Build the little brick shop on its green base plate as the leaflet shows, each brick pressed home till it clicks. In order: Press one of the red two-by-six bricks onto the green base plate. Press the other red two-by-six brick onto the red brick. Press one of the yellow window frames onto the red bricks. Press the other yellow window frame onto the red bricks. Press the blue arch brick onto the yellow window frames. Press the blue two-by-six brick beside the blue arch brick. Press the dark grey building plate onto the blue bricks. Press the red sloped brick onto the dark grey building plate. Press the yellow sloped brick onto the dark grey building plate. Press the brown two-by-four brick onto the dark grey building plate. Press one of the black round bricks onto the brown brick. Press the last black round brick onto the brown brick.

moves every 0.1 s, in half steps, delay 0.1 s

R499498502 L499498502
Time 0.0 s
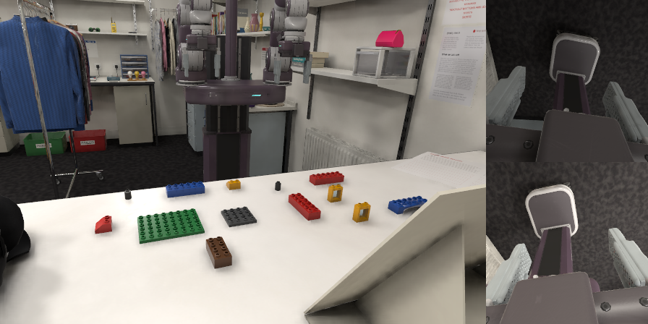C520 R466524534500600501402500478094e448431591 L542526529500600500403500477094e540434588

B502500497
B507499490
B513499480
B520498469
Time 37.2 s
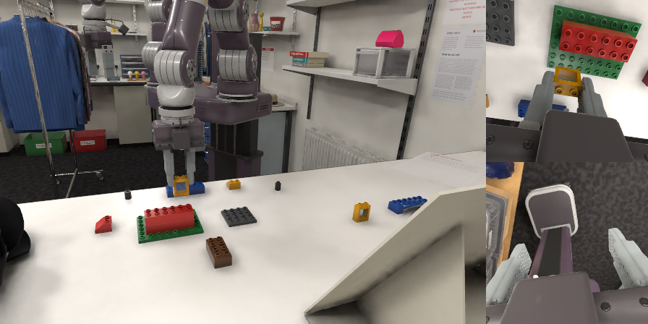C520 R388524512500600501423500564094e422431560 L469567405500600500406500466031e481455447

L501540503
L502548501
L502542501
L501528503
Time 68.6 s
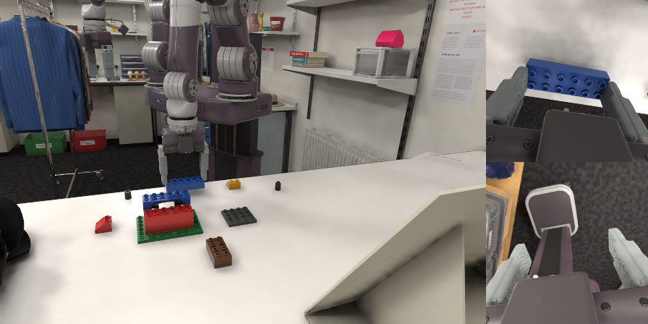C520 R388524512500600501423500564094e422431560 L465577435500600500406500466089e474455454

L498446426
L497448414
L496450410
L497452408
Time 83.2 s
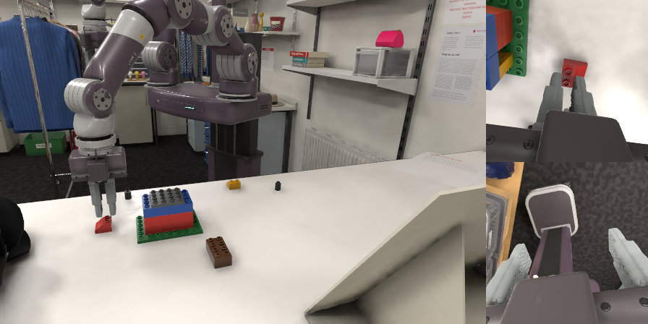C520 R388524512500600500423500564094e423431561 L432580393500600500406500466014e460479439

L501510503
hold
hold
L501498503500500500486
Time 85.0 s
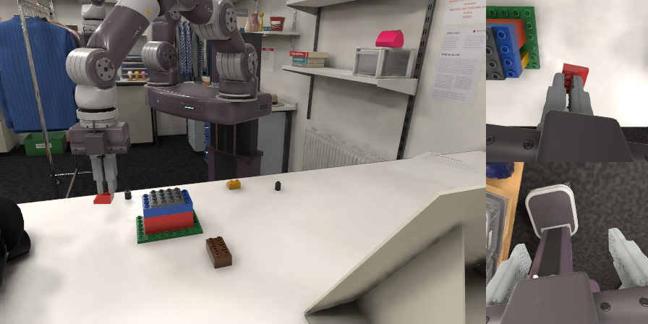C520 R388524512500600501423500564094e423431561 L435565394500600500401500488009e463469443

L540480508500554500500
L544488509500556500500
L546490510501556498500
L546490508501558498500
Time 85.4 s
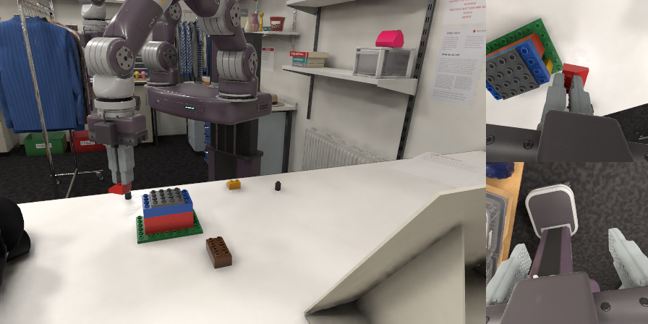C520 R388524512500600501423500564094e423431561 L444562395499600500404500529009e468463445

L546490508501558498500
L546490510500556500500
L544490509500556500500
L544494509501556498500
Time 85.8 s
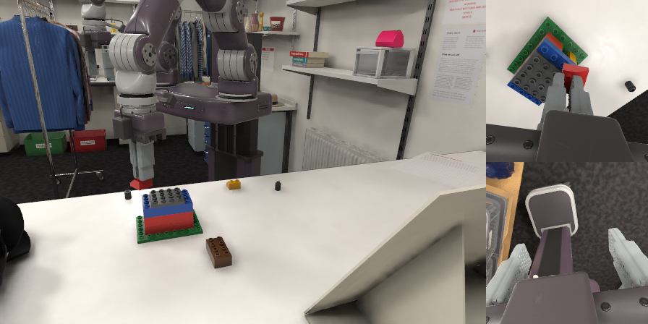C520 R388524512500600501423500564094e423431560 L453560397499600500425500566009e473459447

L546496508501554498500
L546498508498550499500
L544502509498544499500
L531508509501530498500
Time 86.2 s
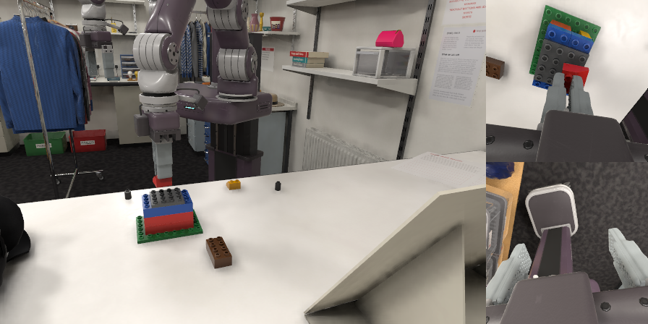C520 R388524512500600501423500564094e422431560 L463560399499600499456500590009e478456448

L517510505501518498500
L507506503500508500500
hold
L501498503
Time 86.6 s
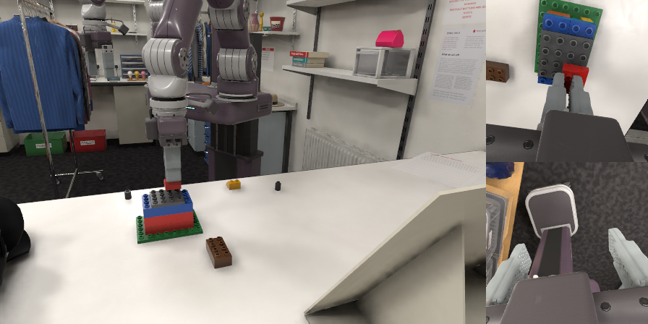C520 R388524512500600501423500564094e422431560 L466562399500600500467500594009e480456447

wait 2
L501502503498502499500
L501506503496502498500
L501508503
L501506503
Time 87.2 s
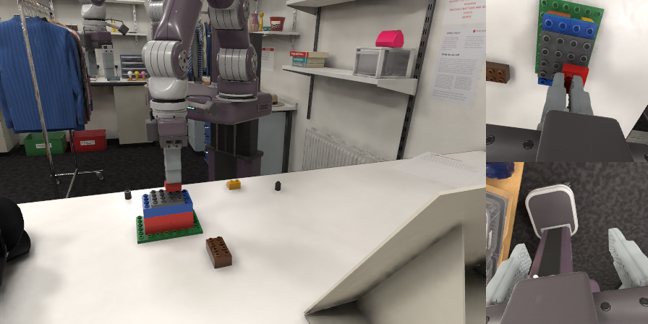C520 R388524512500600501423500564094e422431560 L466563399500600499467502595009e480456447

L501504503
L501504503
L501506503498500499500
L501508503496500498500
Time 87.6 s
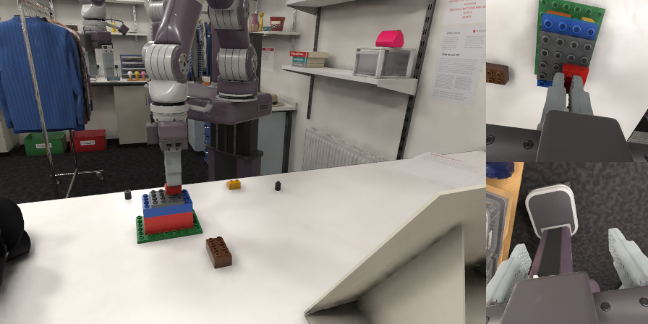C520 R388524512500600500423500564094e422431560 L466564399501600498467502594009e480457447

L500512504494500498500
L500514504494500498500
L500512504
hold
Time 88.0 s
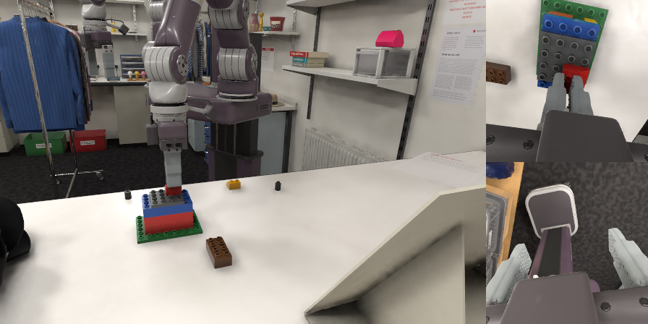C520 R388524512500600500423500564094e422431560 L466565400502600494467506594009e479457447

hold
L501504503506500500500
L501500503510500502510
L502498501508500501505
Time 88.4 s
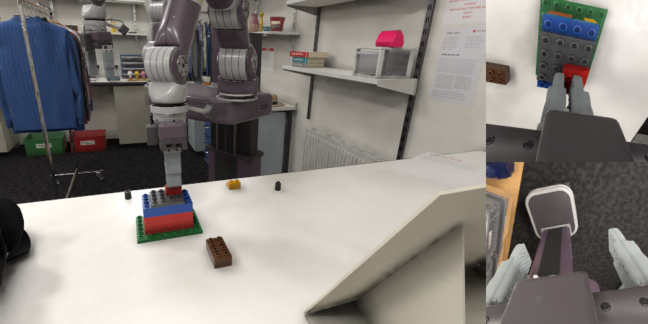C520 R388524512500600500423500564094e422431560 L466565400502600497467504594009e479457447

hold
hold
L502494505
L504480510
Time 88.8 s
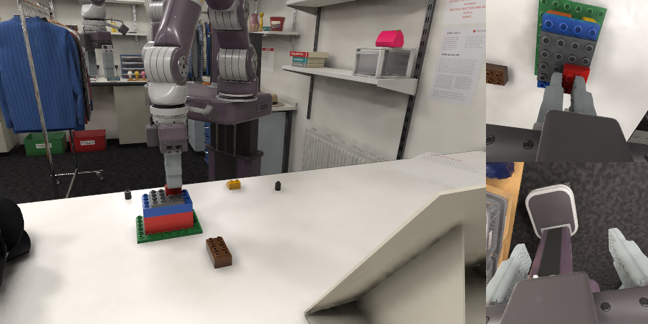C520 R388524512500600501423500564094e422431560 L467565399501600499467501594014e480458446

L511466520
L528470542
L543482563
Re500502500 L550498573500498500500e526464532
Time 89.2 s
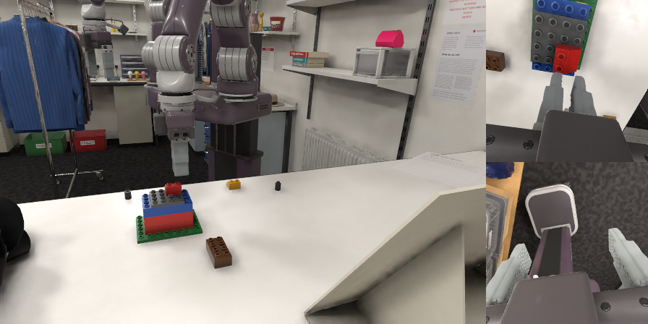C520 R388524512500600501423500564094e422431560 L471560406501600499467502594014e482453451

L552510573
L550520573502498501500
L548524572
L548528572502498501500
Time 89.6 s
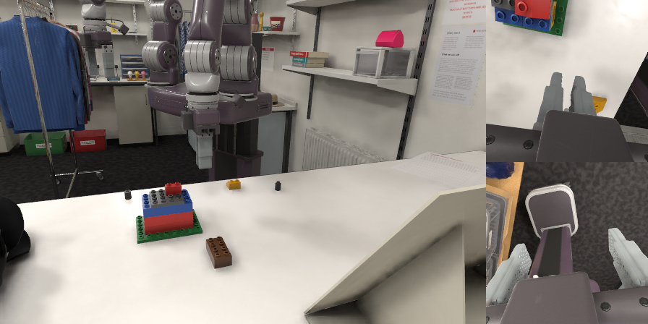C520 R389524512500600501423500564094e423432560 L481563421500600499466501594014e487447457

L547528569
L547528569501498498500
L547526569501498498500
L541524563
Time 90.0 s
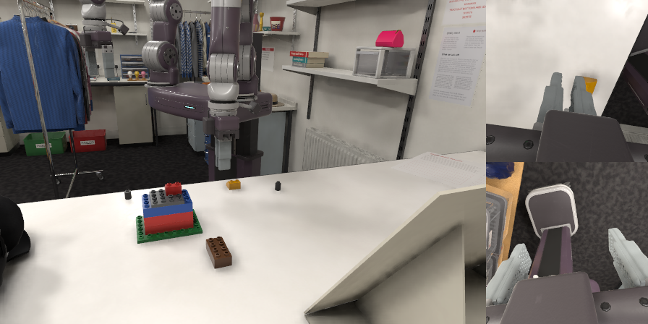C520 R389524512500600501423500564094e423432560 L491569436500600499465501594014e492446460

L535520551502498501500
L524514536
L515508521501498498500
L508504512501498498500
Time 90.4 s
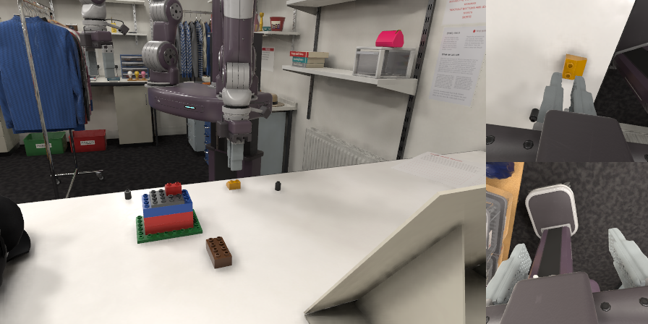C520 R389524512500600500423500564094e423432560 L497573446499600500464500593014e497448460

hold
hold
hold
hold
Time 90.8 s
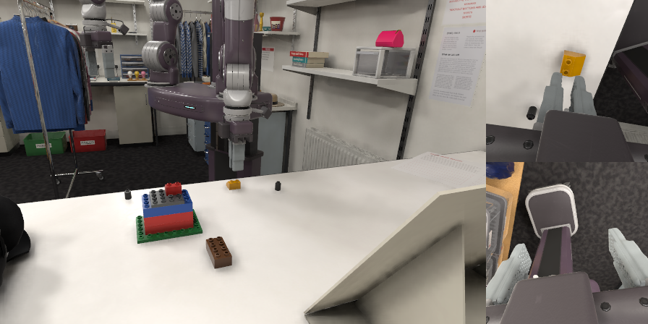C520 R389524512500600500423500564094e423432561 L498574446500600500463500593014e498448460

hold
L498500499
hold
hold
hold
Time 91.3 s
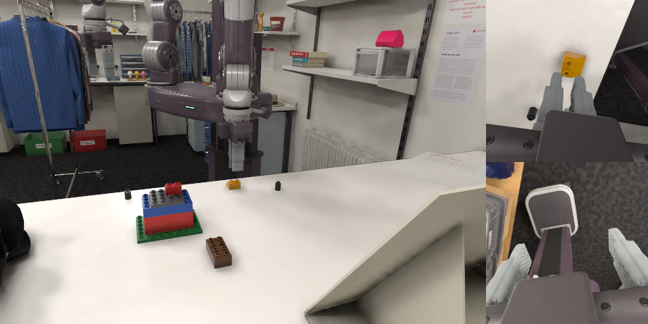C520 R389524512500600500423500564094e423432561 L498574446500600500463500593014e497448459

L497520501500504500500
Re500500500 L496538500500506500500e497536477
L496536500
L497524501
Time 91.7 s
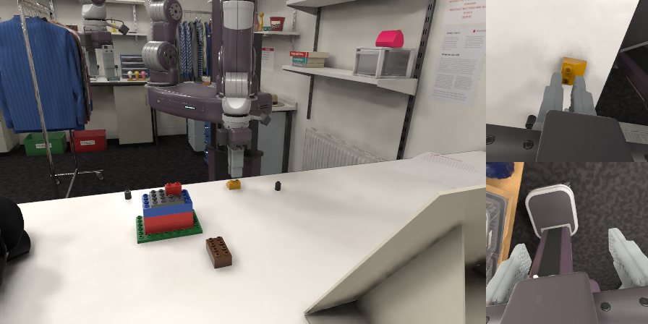C520 R389524512500600500423500564094e423432561 L497579446500600500465500594014e497452456

L497516501
L499512502
hold
hold
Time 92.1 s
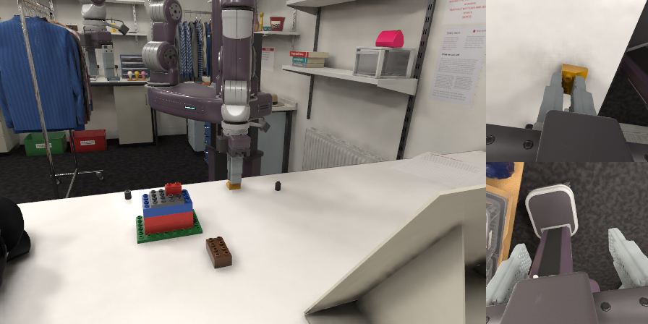C520 R389524512500600500423500564094e423432561 L497583446500600500466500594014e497456454

hold
L499498502500500500486
hold
hold
hold
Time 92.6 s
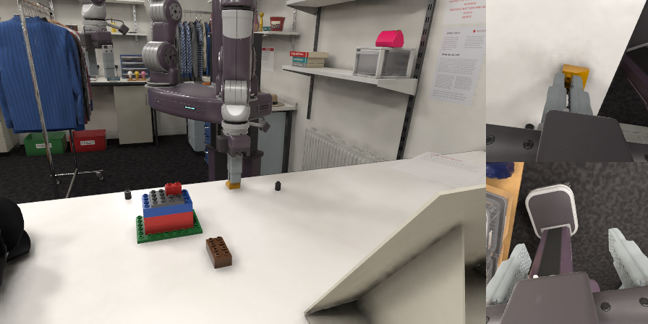C520 R389524512500600500423500564094e423432561 L497583446500600500465500594008e497456454

hold
hold
L495482491
Re500502500 L486462481e488468508
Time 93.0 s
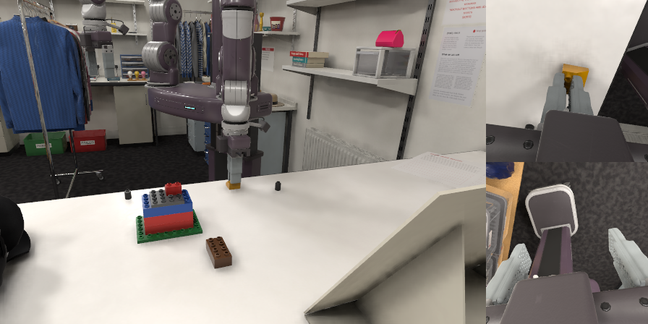C520 R389524512500600500423500564094e423432561 L497582446500600500465500594009e497456454

Re500504500 L472452469e480460507
L460452455e474466511
L453452446
L451454441
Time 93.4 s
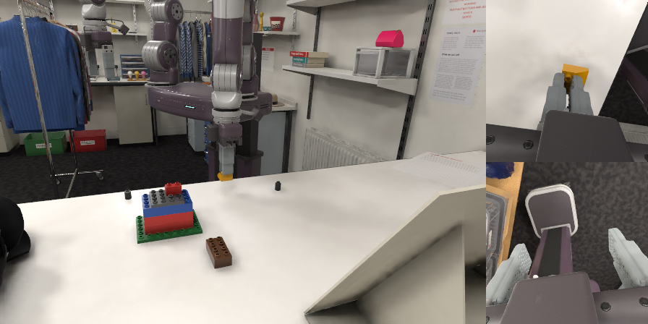C520 R389524512500600501423500564094e423432561 L490572437500600500465500594009e493449456

L449456440499502502500
L449458440
L451460441
L452464439
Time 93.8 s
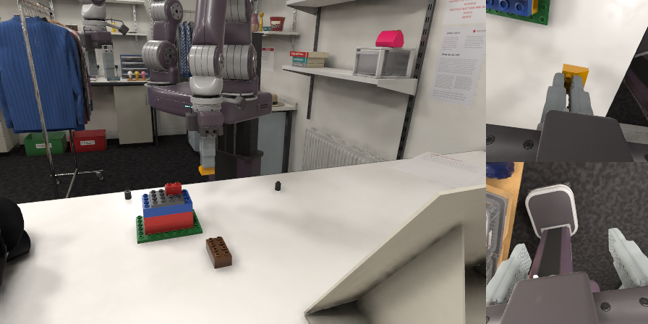C520 R389524512500600500423500564094e423432561 L480563424500600500466500594009e488446458

L448468437
L446472437
L446478437
L448484437
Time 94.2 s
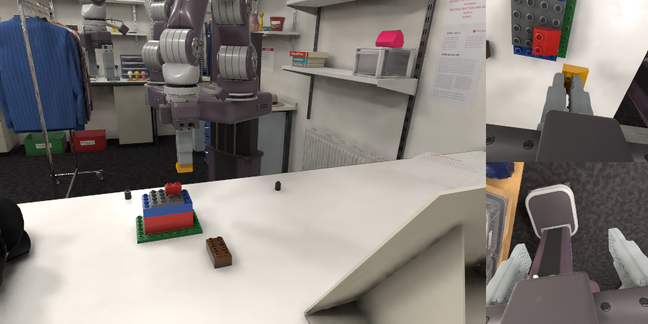C520 R388524512500600500423500564094e423432561 L469557410500600500466500594009e483448455

L453492441
L460500451497502501500
L474506470
L486508486
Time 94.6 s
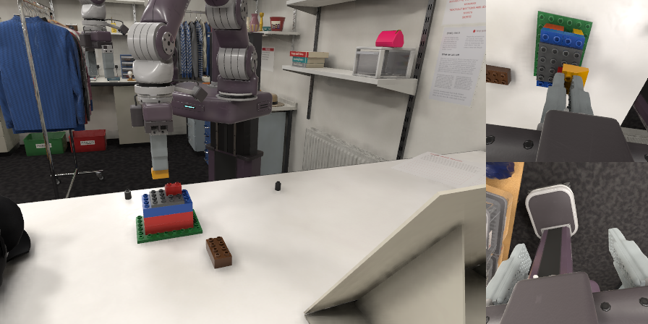C520 R388524512500600500423500564094e423432561 L459556398500600500467500594009e478454449

L495506496
L502502501500500500500
hold
L501498503
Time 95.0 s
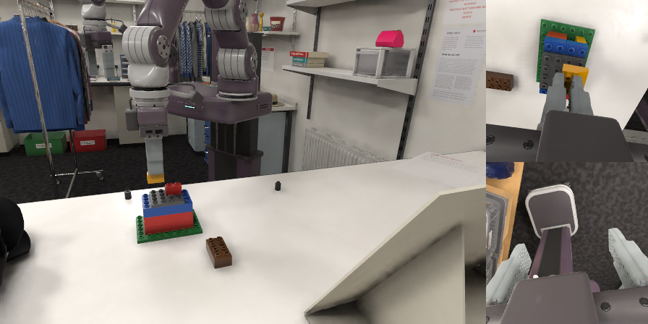C520 R389524512500600500423500564094e423432561 L459557397500600500467500594009e477456447

hold
hold
hold
L502496505
hold
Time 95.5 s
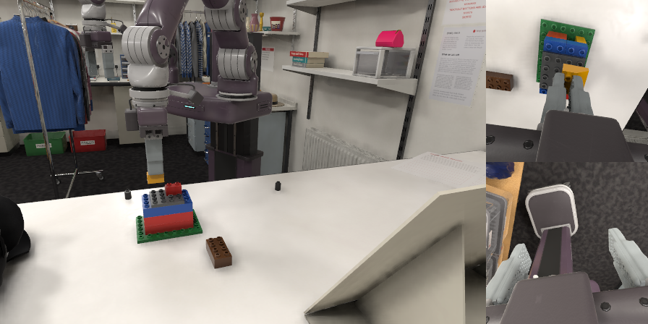C520 R388524512500600501423500564094e423432561 L458557397500600500467500594009e477456447

L501498503
hold
hold
L499516502498500499500
L498530504
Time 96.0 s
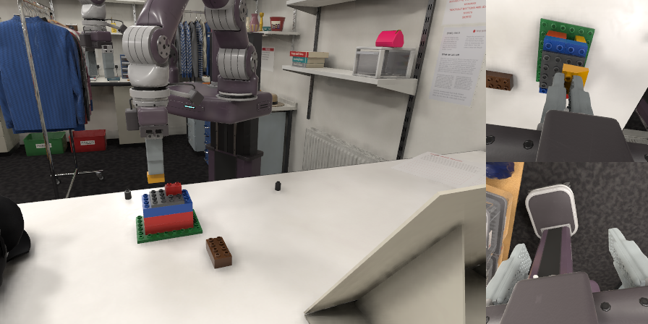C520 R388524512500600501423500564094e423432561 L459557397500600500467500594009e477456447

L500528504498500499500
L503516503
L505510504
L505506504
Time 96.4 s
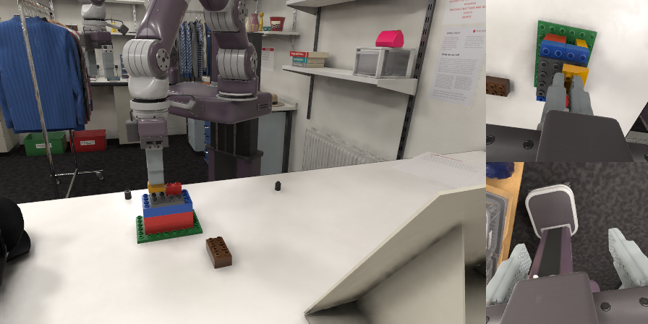C520 R388524512500600501423500564094e423432561 L458562397501600499467501594009e476458445

L501504503
L499504502
L499506502498500499500
L501508503496500498500
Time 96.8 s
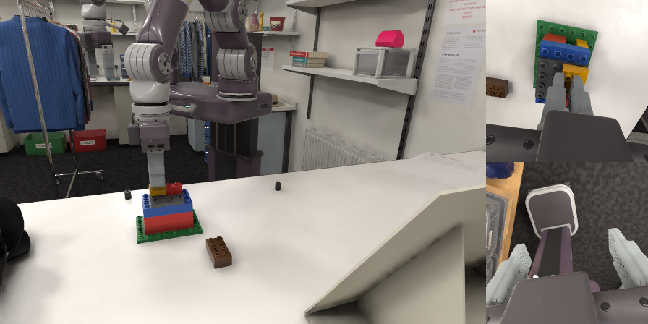C520 R389524512500600500423500564094e423432561 L459564397501600499467501594009e476459445

L501512503494500500500
L500514504494500500500
hold
hold
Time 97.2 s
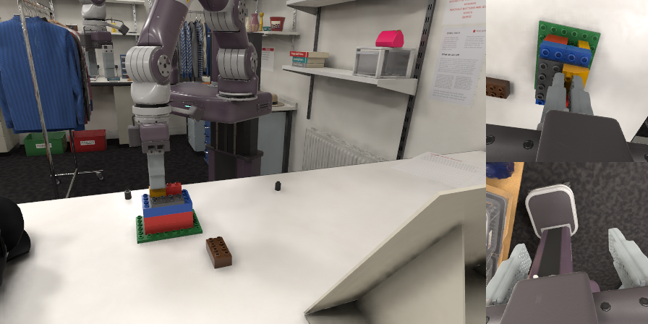C520 R388524512500600500423500564094e423432560 L459565397501600495467505594009e475459445

L501504503506500500500
L501500503508500501510
L502498501506500500505
hold
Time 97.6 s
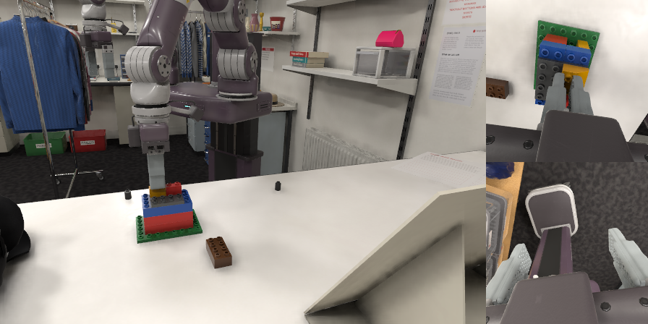C520 R388524512500600500423500564094e423432561 L459565397501600498467503594010e475459445

hold
L501494503
L507478499
L515464489
